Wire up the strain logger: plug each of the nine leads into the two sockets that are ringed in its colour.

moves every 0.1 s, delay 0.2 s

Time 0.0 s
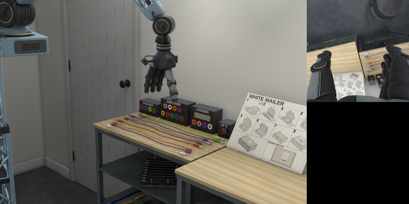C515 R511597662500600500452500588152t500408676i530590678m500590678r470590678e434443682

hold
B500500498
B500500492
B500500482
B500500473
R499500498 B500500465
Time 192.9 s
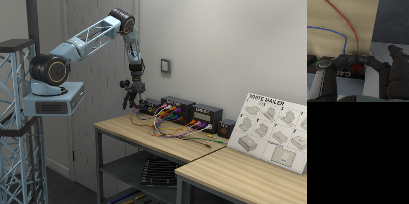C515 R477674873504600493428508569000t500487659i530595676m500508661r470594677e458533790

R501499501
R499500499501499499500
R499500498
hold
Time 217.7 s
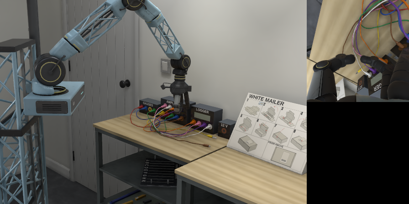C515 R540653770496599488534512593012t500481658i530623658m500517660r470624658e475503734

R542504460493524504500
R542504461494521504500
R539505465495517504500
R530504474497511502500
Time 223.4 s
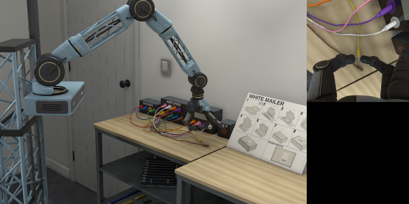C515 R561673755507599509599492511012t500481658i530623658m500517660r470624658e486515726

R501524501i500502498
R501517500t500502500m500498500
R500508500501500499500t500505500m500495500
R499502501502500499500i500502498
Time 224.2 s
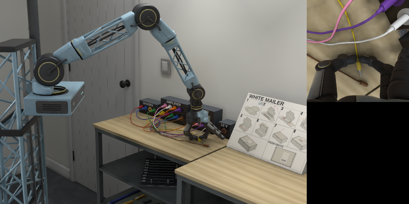C515 R562684756510598515599489504002t500486658i530622660m500511660r470624658e491522723

Rt500502498i500502498m500494497r500499501
Rt500503498i500500499r500498502
Ri500499500r500497502
Rr500497502
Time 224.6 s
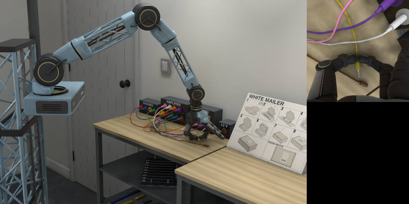C515 R562684756511598516599488504000t500487657i530620661m500508660r470623658e491522721

Ri500502498
Rr500496503
R500501499
hold
hold
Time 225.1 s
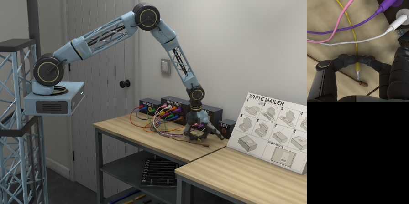C515 R562684756511598516599488504000t500487657i530615665m500508660r470619662e491522721

R499500499
hold
hold
R500501500506500499500
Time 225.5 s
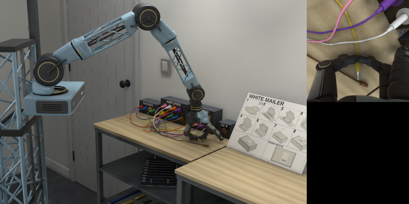C515 R562684756511598516599488504000t500487657i530615665m500508660r470617663e491522721

R500500499512501497500t500503498i500504497m500494497r500498501e507503454
R500491497510501497500
R500482498t500504498i500503498m500493496r500497502
R500471503502500500500
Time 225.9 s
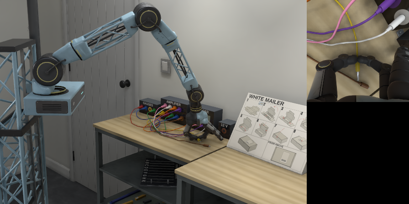C515 R562684756514596526599485502000t500487657i530616664m500508660r470616664e492522709

R498466500501500500500t500505497i500499500m500492495r500497502
R485469491500496500500
R467477486500492500500t500506497i500497502m500490494r500497502
R454487483500486501500t500507497i500493505m500489494r500497502
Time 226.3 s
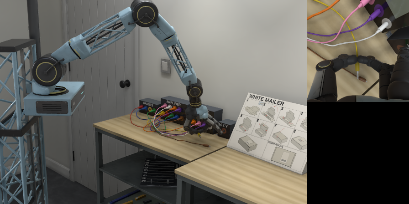C515 R561672755515595528599484502000t500487657i530617663m500508660r470613666e487512706

R448494482499482501500
R444498485499479501500t500508496i500494504m500488493r500497502
R443498490499477500500i500496503m500486492r500497502
R443498493499476500500t500509495i500496502m500486491r500497502
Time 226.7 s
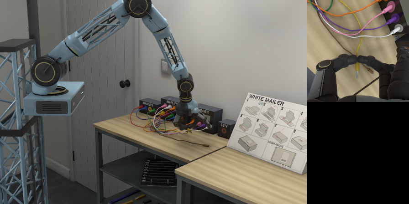C515 R541667749509595529596484523000t500488658i530611668m500508660r470610668e480503695

R443498497499476501500
R443498502499476501500t500510494i500497501m500484490r500497502
R444498506499476501500i500498501m500483489r500497502
R445498510499475500500
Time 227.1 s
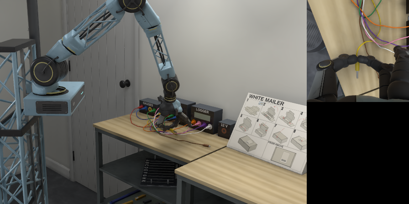C515 R517666747499596529582484555000t500488658i530606670m500508660r470607669e475498689

R446498514499475500500t500511493i500497502m500482488r500497502
R447498519499475500500
R449498523499474500500t500512492i500497502m500481487r500497502
R453498528499474500500
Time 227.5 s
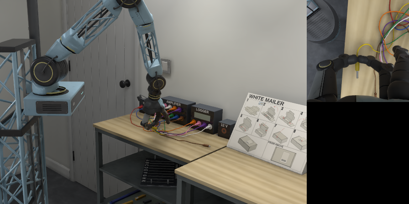C515 R493665751490596526557484581000t500488658i530604672m500508660r470604672e471494694

R455498532499474500500t500513492i500497502m500479486r500497502
R460497536499473499500
R463497540499473499500t500514491i500497501m500478485r500497501
R468498544499473499500e495501546
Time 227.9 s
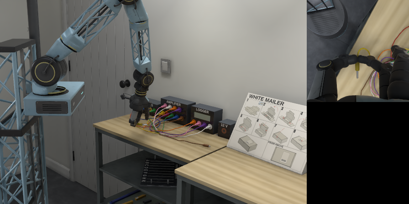C515 R473664764483597519522485596000t500488658i530601674m500508660r470601674e469491709

R473499547500473499500t500515490i500497501m500476483r500497501e496504545
R479500550500473499500
R486500553501473499500i500497501r500497501
R492500555501474499500
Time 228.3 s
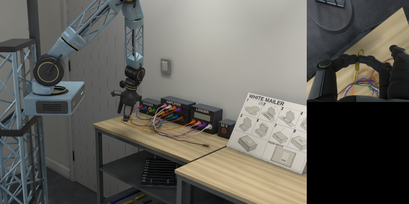C515 R460664783479597510482486597000t500488658i530598675m500508660r470598675e467493728

R498500556501474499500
R505500556501476499500
R511501557501479499500
R517501557501486499500
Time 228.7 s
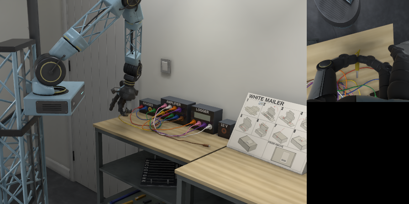C515 R458664806478598502445486583000t500488658i530595676m500508660r470595676e470501742

R522501556501493499500
R527500554
R530500551
R529503544
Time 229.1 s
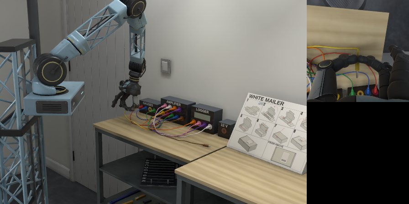C515 R466664830479598498431486571000t500488658i530595676m500508660r470595676e474513754

R526508536501500500500
R520514524
R514519515
R509519509
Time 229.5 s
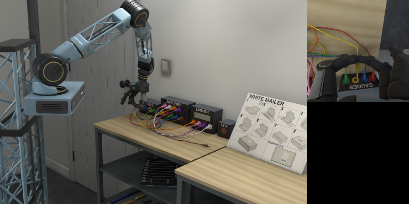C515 R478666847478598499431486571000t500488658i530595676m500508661r470595676e477525762

R507516507500500499500t500514491i500499501m500477484r500499501
R504510504t500513492m500479486
R502505501t500510494i500497502m500484490r500496502
Rt500508496m500488493r500497501
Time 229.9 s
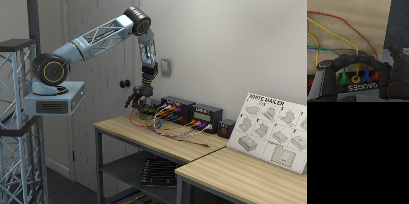C515 R482674851479598498431486571000t500488658i530595676m500508661r470595676e479532766

Ri500499500r500499500
hold
hold
hold
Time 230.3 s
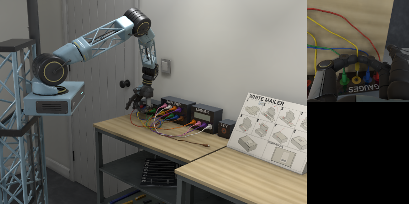C515 R482674851479598498431486571000t500488658i530592677m500508661r470592677e479532766

Ri500502500m500487492r500502500
R500499500
hold
R500499500
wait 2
R502501502499503501500
R503501504498505502500
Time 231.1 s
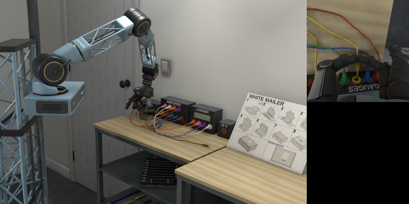C515 R482674852479598499431486571000t500488659i530595677m500508661r470595677e479532766

R504501505
R505501505
R505500505
R505500505
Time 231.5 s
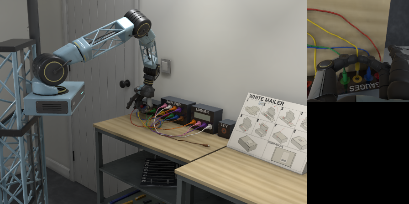C515 R484674853477597498435487575000t500488659i530595677m500508661r470595677e479535767

hold
hold
R501499500t500509494m500486491
Rm500485490
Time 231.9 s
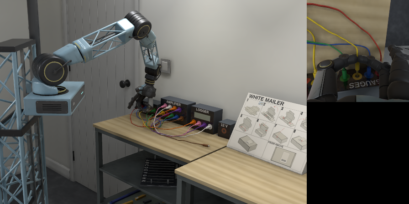C515 R485675855477597498435487575000t500488659i530595677m500508661r470595677e479536768

Rt500508495m500487492
R500500501501500499500t500507496m500489493
R502499502502498496500t500506496m500490494
R503499503502497495500m500491494
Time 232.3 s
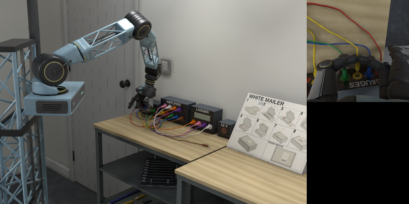C515 R486675855478597498435487575000t500488659i530595677m500508661r470595677e479536768

R503499504503497494500m500490494
R503500503503498494500t500504497i500499500m500493495r500499500
R504500503503498493500t500505497
R505499504503498493500i500500499m500492495r500500499
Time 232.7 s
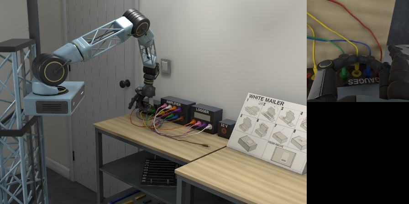C515 R487675856486599501431489572000t500488659i530594677m500508661r470594677e477532769

R504499504503497494500t500506497m500491495
R505499504503497494500t500506496m500490494
R506499505504498493500t500507496i500501500m500489494r500501500
R506499506504498493500m500488493
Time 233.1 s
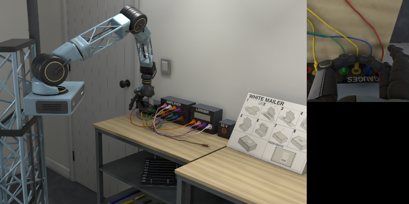C515 R488675857494600504428493569000t500488659i530594676m500508661r470594676e473528771

R506499505504498494500
R508499507503498496500
R510498509
R511498510
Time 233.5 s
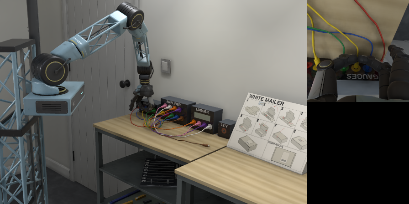C515 R490674859502600508426496567000t500487659i530595676m500508661r470595676e470525773

R513497512
R514497513
R515497514
R512498511
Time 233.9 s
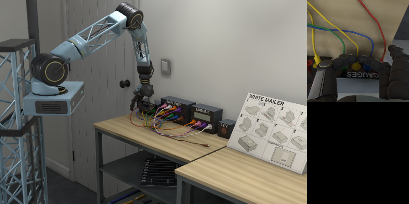C515 R490674859503600507426497567000t500487660i530595676m500508662r470595676e469526773

R507499507
R504500503
R501500500
R500501499
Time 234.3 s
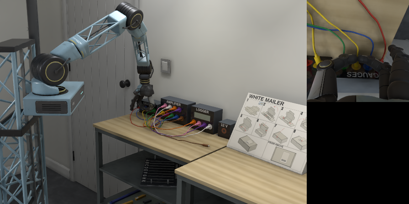C515 R490674859503600508426497567000t500487660i530595676m500508662r470595676e469525773

hold
hold
R500501498
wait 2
Rt500507495i500503499m500489493r500502499
Rt500501497i500514493m500498496r500514493
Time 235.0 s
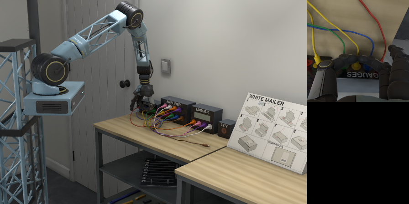C515 R490674859504600509425497567000t500487660i530595676m500508662r470595676e469524773

R500501499t500494499i500524485m500507498r500524486
R500499499t500492500i500521486m500510499r500522486
R499490498t500491500i500516489m500510500r500517487
R499481495t500494499i500510492r500506494
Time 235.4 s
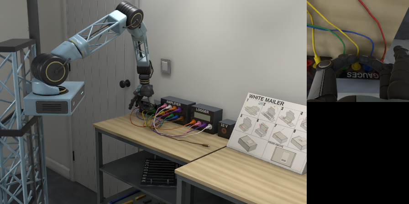C515 R490674859503600509425497567006t500484658i530615665m500513660r470616664e469524773

R501471490500501500500t500498499m500502500r500505496
R507466483500502500500t500502499m500498500r500505496
R515468470500506500500r500505496
R523474458499511501500r500504496
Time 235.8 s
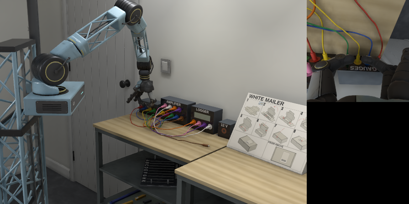C515 R491663855503600509426496567016t500479658i530624657m500519660r470621660e468516767

R528483451499515502500
R530491449499517502500
R531497448499517501500r500504496
R531499447499517501500r500503497
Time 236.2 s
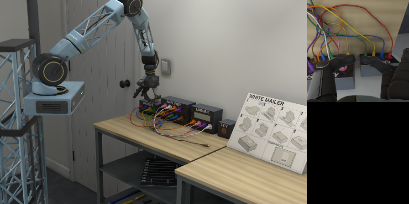C515 R502655836504600508441496581012t500481658i530625657m500517660r470621660e469506753

R530500447499517501500
R531500447499518501500
R531500448499518501500
R531501448499517501500r500503497
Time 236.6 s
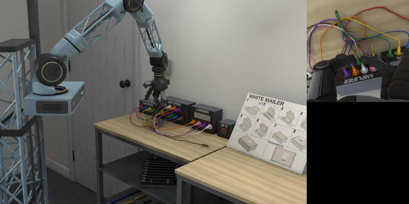C515 R514655813504600506464496593012t500481658i530625657m500517660r470620661e471502741

R532501449499517501500
R533501449499517501500
R534502450499518502500r500503497
R534503450500518502500
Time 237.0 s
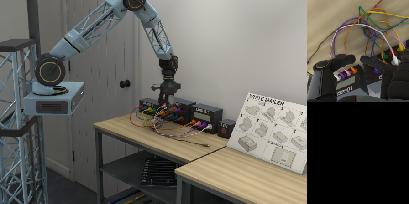C515 R528656791504600504489496599012t500481658i530625657m500517660r470619662e474500731

R534504450500518501500r500503497
R534506450500517500500r500507494
R533508451500517501500r500507494
R534509450500517501500r500508493
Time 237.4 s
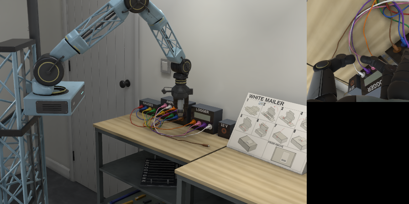C515 R542657770503600504515496599012t500481658i530625657m500517660r470618663e478503720

R534509450500517501500r500503497
R533510451500517501500
R531509454500515500500
R528508458500511500500
